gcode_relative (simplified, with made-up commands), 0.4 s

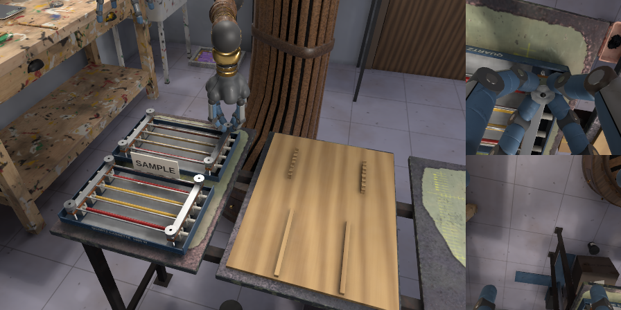R 462 -353 236, 0 0 -100, 0 100 0, 195, tips 0 -110 179, 109 0 179, 0 109 179, -109 0 179. L 480 303 66, -1 0 -100, -100 -2 1, 19, tips 0 19 178, 20 0 178, -1 -20 178, -19 1 178. Camera 1049 1027 730, -48 -59 -65, -77 63 -1

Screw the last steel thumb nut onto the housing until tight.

T2 G91 G1 X-0.5 Y-0.4 Z-0.2 A0.1 B0.2 C-7.2 S4.5
T2 M100 (index) -0.5 1.0 -0.5
T2 M100 (middle) 1.1 -0.1 0.0
T2 M100 (ring) 0.1 -1.1 -0.2
